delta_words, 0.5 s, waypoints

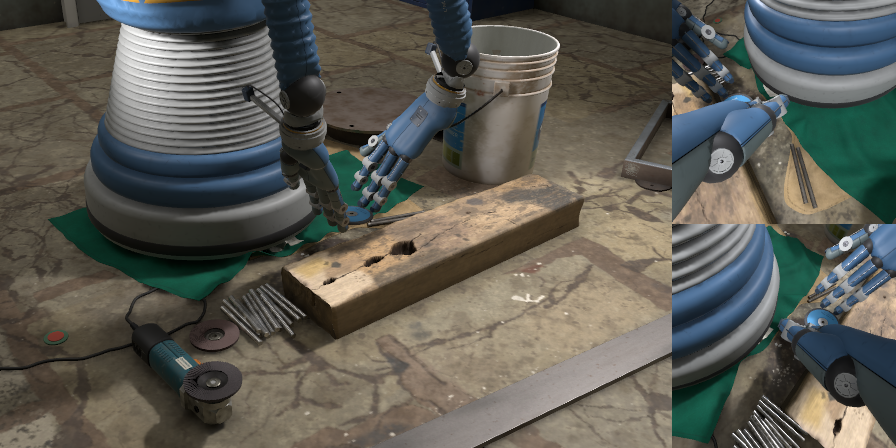R -113 796 1415, -43 87 -23, 55 46 70, 47, tips 93 165 118, 47 229 154, 9 248 160, -31 231 155. L 206 802 1722, 22 87 44, 82 -41 40, 43, tips 93 -165 118, 47 -229 154, 7 -240 169, -31 -228 159. Camera 976, 1 49 87, 100 -1 0

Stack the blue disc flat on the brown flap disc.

R right 3 near 73 tipright 1 close 1t500500500i500500500m499503494r500500500 L left 2 near 77 tipaway 0 open 3t500500500i500500500m501493490r499491491
